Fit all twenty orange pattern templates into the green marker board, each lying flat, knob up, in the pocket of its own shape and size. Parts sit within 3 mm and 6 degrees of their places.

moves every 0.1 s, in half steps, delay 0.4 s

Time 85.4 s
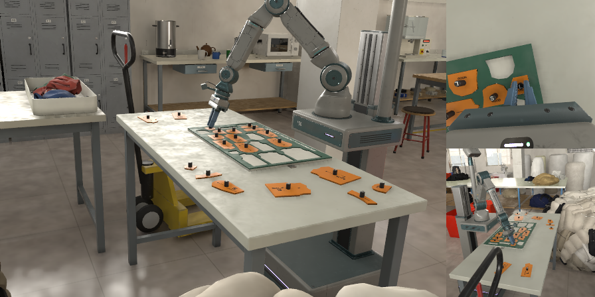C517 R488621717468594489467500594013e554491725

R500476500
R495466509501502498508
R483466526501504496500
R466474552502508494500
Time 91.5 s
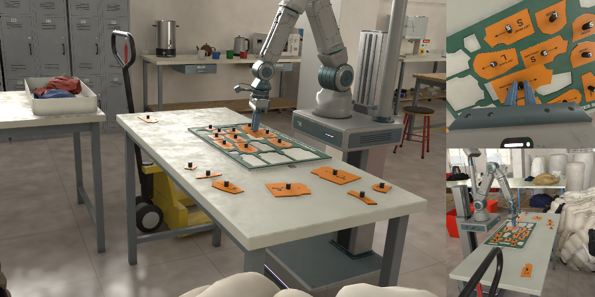C517 R535612666491600499482499598013e579475682

R501522498
R499512502
hold
R500500500
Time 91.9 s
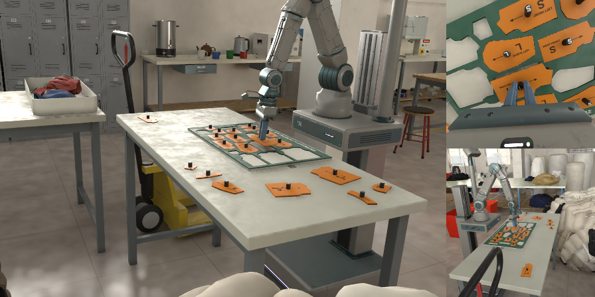C517 R541618659492600498481500598013e577478674

hold
hold
hold
R500502500
R498506499
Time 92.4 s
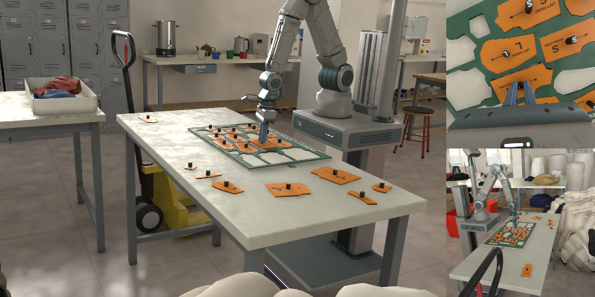C517 R540620659492600498481500598013e575479674

R498510499
R498510499
R500508500
R500506500
R500504500
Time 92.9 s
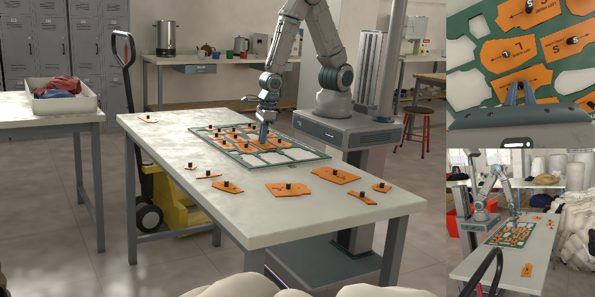C517 R540621659492600498481500598013e575480673

hold
hold
R500500500500498500511
hold
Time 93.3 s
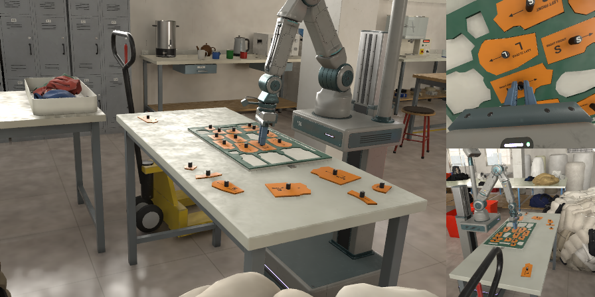C517 R540622659492600498481500598013e573481672

hold
hold
R500492500
R500478500
R492466493500502500508
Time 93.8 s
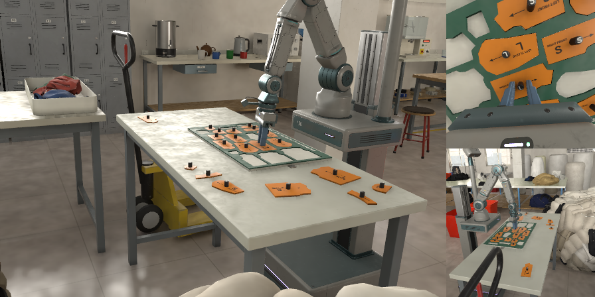C517 R540622659492600498480500598024e573481672

R478466478500506500500
R455470456501510498500
R435476435501516496500
R417480419501518496500
R409486412501520496500
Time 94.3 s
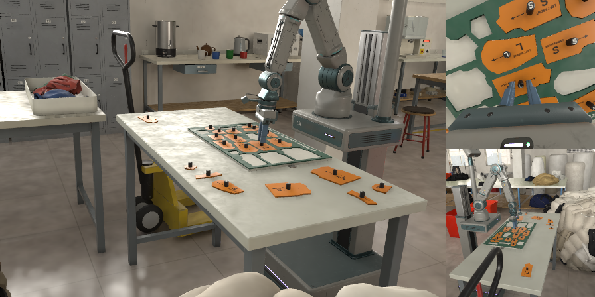C517 R539618658491600498481500598032e577478674

R405492409501520498500
R406496407501522498500
R407498405499522497500
R404500406499522497500
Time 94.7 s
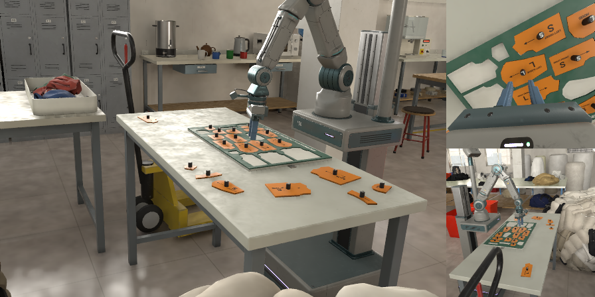C517 R526613644494600499492500600032e574483666

R403504408499522497500
R404506406499520497500
R408508407499520497500
R412508413498520499500
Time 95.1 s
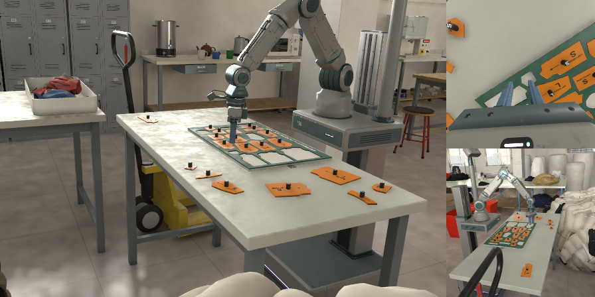C517 R509612628496600501505500600032e568492657

R425514427498516499500
R440520445498512499500
R459522464498508499500
R478516478
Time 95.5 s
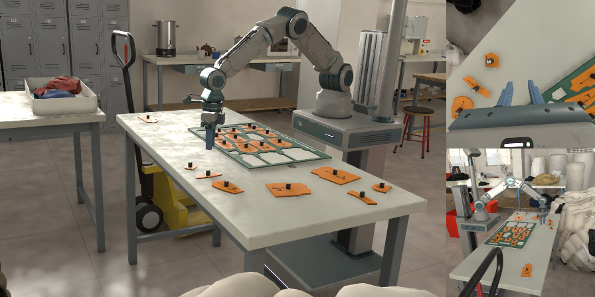C517 R488613607500600501522499598032e555517645

R490508491499502502500
hold
R498500499
hold
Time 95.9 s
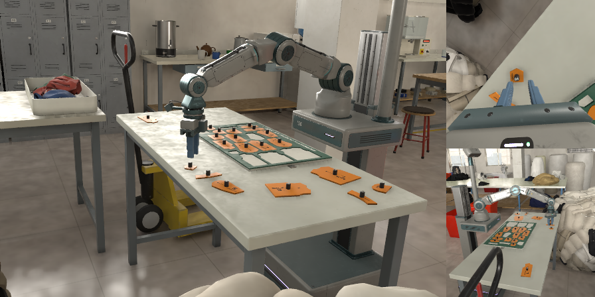C517 R478617597501600501529499596032e548532643

hold
R500510500
R500522500
R500530500
R499528502
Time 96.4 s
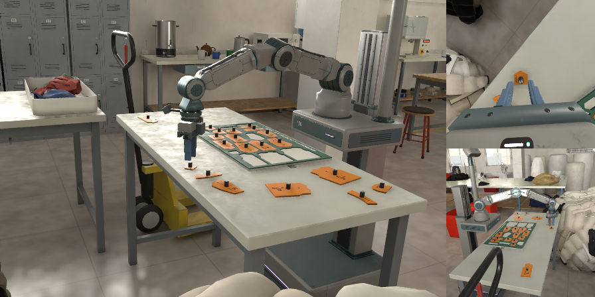C517 R477618596500600500530500595032e547535642

R500518500
R500510500500500500468
hold
hold
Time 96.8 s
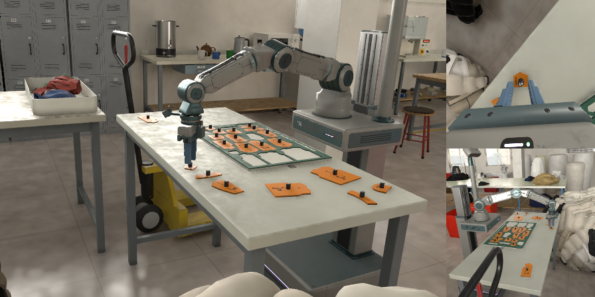C517 R477622596500600501530499595032e547537642

hold
R500498500
R500484500
R501468503500498500500
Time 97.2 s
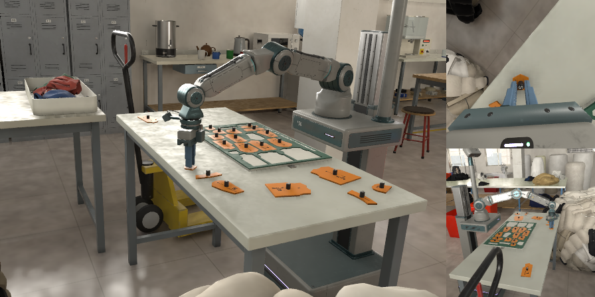C517 R477624596500600500530500595013e547538642

R509456511500484500500
R519454521498466499500
R533456534498442499500
R544462548500420500500
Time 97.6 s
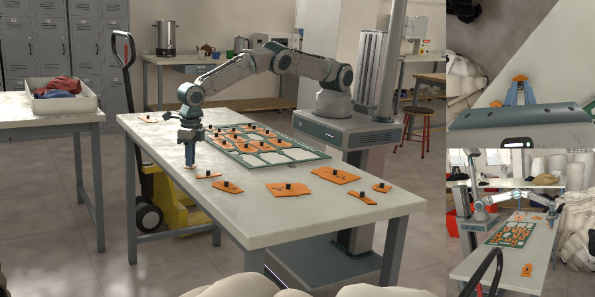C517 R477622596500600500530500595013e547538642

R551474556501406498500
R555486558501400498500
R554496559501400498500
R557498558501398498500
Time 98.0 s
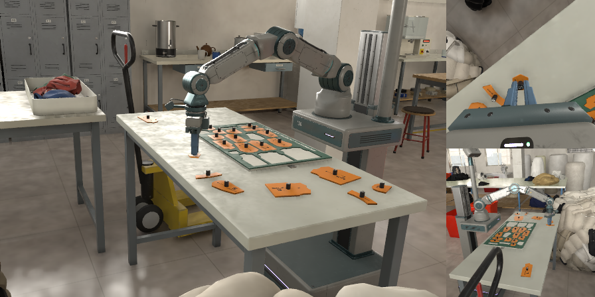C517 R483613602500600499493500600013e551520646

R556498560501398498500
R554500559501398498500
R554502559500398500500e513454550
R555504558500398500500
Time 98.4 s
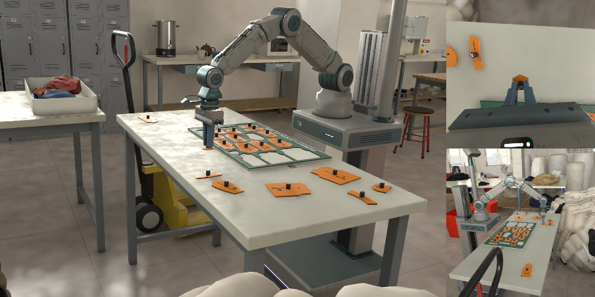C517 R492611612500600500437500578013e554508654

R552504554501404498500
R547506551501412498500
R537514541501430498500
R528520530500448500500
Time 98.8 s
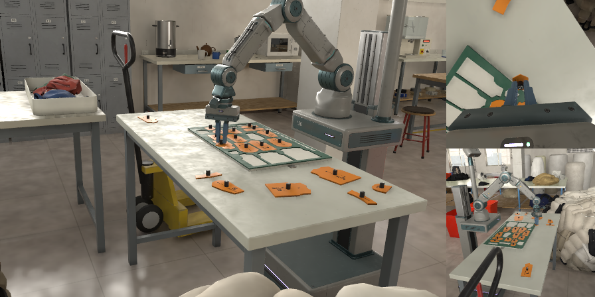C517 R505611626500600500400500508013e557495668

R516528516500470500500
R508530509500486500500
R503528503
R501520503500498500500
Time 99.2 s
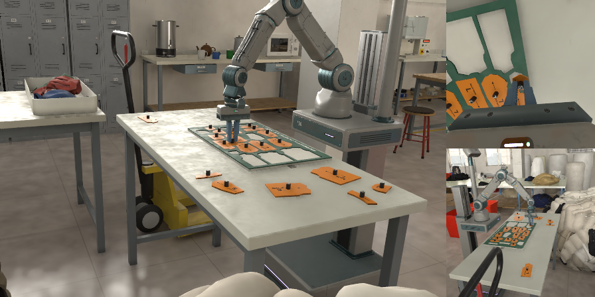C517 R512613634500600500408500461013e557491675

R500510500
hold
hold
R500500500
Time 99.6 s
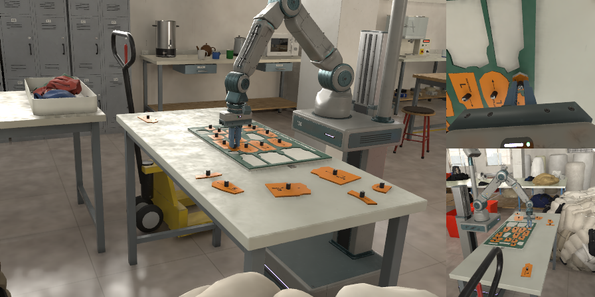C517 R514619635500600500412500452013e555493675

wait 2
R500502500
R500506500
R500510500
R500512500
R500510500
R500506500
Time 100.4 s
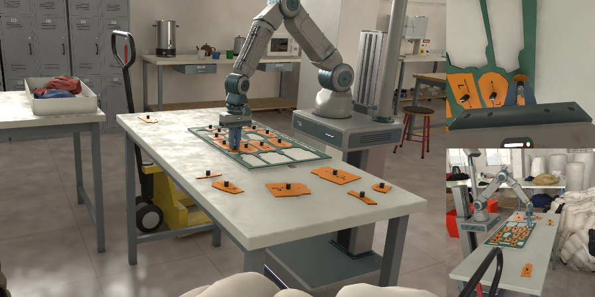C517 R514620635500600500412500452013e554493675

hold
hold
R500502500500500500511
hold
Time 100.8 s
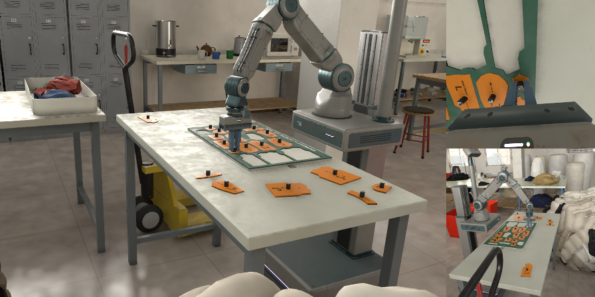C517 R514622635500600500412500452013e553495674

hold
hold
R500490500
R500476500
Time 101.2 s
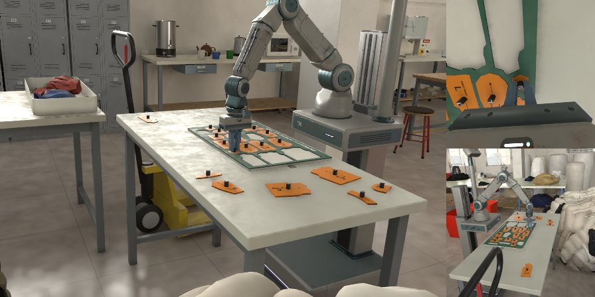C517 R514622635500600500412499452023e553495674

R497466491500500500508
R490466472
R479470443
R466476416
